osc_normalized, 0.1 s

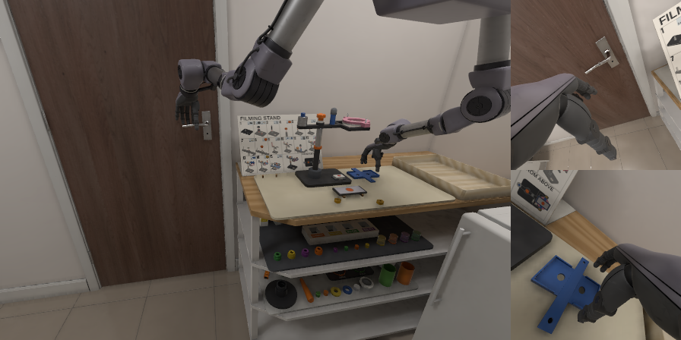R 351 -342 62, 0 0 -100, 97 -24 0, 86, tips 15 -4 125, 25 97 126, 5 97 125, -11 40 66, -27 38 60. L 592 425 272, 0 0 -100, -100 0 0, 96, tips 15 12 123, 26 -105 124, 5 -106 125, -16 -106 122, -40 -102 103. Base. Camera -370 603 471, 83 -39 -38, -42 -91 1

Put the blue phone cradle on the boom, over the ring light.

[0.000, 0.000, -0.044, 0.000, 0.000, 0.000, -0.79, 0.000, 0.000, 0.000, 0.000, 0.000, 0.000, 0.000, 0.000, 0.000, 0.000, 0.000, 0.000, 0.000, 0.000, 0.000, 0.000, 0.000, 0.000, 0.000, 0.000, 0.000, -1.00, 0.000, 0.000, 0.000, 0.000, 0.000, 0.000, 0.000, 0.000, 0.000, 0.000, 0.000, 0.000, 0.000, 0.000, 0.000, 0.000, 0.000, 0.000]
